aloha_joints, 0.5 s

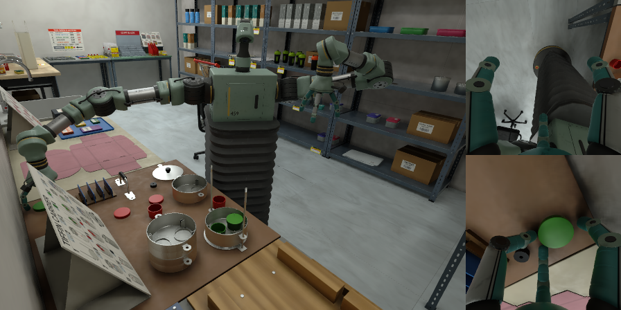R joints 75 83 -107 45 -90 79 -118, 283 -775 865, 0 0 -100, -60 -80 0, 54, tips 0 -21 147, 58 33 147, -15 8 146. L joints 117 60 -73 138 -98 133 1, 267 255 1187, 0 0 -100, 81 -58 0, 142, tips 0 82 147, 71 -41 147, -71 -41 147. Torso joints 404. Base. Camera 1242 -264 1499, -88 17 -43, 17 98 4
[2.046, 1.042, -1.269, 2.401, -1.717, 2.323, 0.017, 1.00, 0.000, 0.082, 0.147, 0.071, -0.041, 0.147, -0.071, -0.041, 0.147, 1.314, 1.451, -1.869, 0.778, -1.565, 1.375, -2.067, 0.38, 0.000, -0.021, 0.147, 0.058, 0.033, 0.147, -0.015, 0.008, 0.146, 0.404, 0.000, 0.000, 0.000]

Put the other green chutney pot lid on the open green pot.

[2.046, 1.042, -1.269, 2.401, -1.717, 2.323, 0.017, 1.00, 0.000, 0.082, 0.147, 0.071, -0.041, 0.147, -0.071, -0.041, 0.147, 1.316, 1.454, -1.869, 0.785, -1.568, 1.374, -2.062, 0.21, 0.000, -0.017, 0.147, 0.045, 0.026, 0.148, -0.012, 0.006, 0.146, 0.404, 0.000, 0.000, 0.000]
